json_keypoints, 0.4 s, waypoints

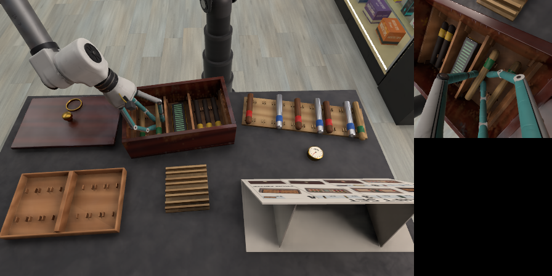R 289 -438 896, 17 38 -91, -38 -83 -41, 21, tips 0 -18 199, 13 9 199, -13 9 198. Base. Camera 775 -543 1541, -45 27 -85, 54 84 -2
{"arm": {"points": [268.5, -483.4, 1005.4, 296.5, -421.4, 904.5, 281.1, -454.9, 887.7], "thumb": [0.0, -18.5, 199.0], "index": [12.6, 9.0, 198.5], "middle": [-13.4, 8.8, 198.4]}, "base": [0.0, 0.0, 0.000]}

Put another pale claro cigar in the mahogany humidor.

{"arm": {"points": [269.0, -482.8, 998.1, 294.2, -427.6, 893.8, 284.4, -449.1, 883.2], "thumb": [0.0, -14.6, 198.1], "index": [11.0, 6.0, 197.7], "middle": [-11.7, 6.8, 198.3]}}
